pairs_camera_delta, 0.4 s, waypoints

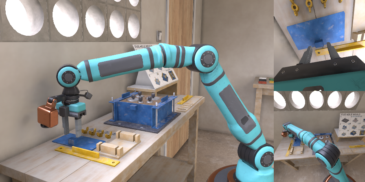R -251 162 928, 1 98 20, 88 9 -47, 50. Camera 385, -1 -98 -20

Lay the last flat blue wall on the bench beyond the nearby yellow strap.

position x=+107 y=-91 z=+82 rotation rx=+0.0 ry=-0.1 rz=+0.1
